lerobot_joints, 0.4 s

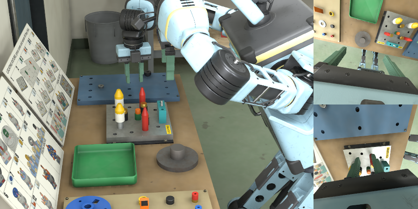R joints 128 36 -91 104 -79 93 -30, 482 -148 105, 0 0 -100, -99 -14 0, 34. L joints 143 37 -78 105 -59 110 -104, 401 163 281, 0 0 -100, 0 -100 0, 110. Torso joints 416. Base. Camera 541 1476 855, -7 -88 -46, -100 9 0
{"right_j1.pos": 127.8, "right_j2.pos": 35.9, "right_j3.pos": -91.4, "right_j4.pos": 104.0, "right_j5.pos": -78.8, "right_j6.pos": 93.1, "right_j7.pos": -29.6, "right_grip.pos": 31, "left_j1.pos": 143.5, "left_j2.pos": 37.5, "left_j3.pos": -77.8, "left_j4.pos": 105.5, "left_j5.pos": -59.2, "left_j6.pos": 110.3, "left_j7.pos": -103.8, "left_grip.pos": 100, "t1.pos": 415.9, "forward.pos": 0.0, "left.pos": 0.0, "turn_left.pos": 0.0}

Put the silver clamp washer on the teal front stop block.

{"right_j1.pos": 125.3, "right_j2.pos": 41.5, "right_j3.pos": -93.5, "right_j4.pos": 93.1, "right_j5.pos": -83.2, "right_j6.pos": 92.4, "right_j7.pos": -52.1, "right_grip.pos": 31, "left_j1.pos": 143.4, "left_j2.pos": 37.5, "left_j3.pos": -77.9, "left_j4.pos": 105.4, "left_j5.pos": -59.2, "left_j6.pos": 110.3, "left_j7.pos": -103.8, "left_grip.pos": 100, "t1.pos": 416.1, "forward.pos": -0.1, "left.pos": 0.1, "turn_left.pos": 0.0}
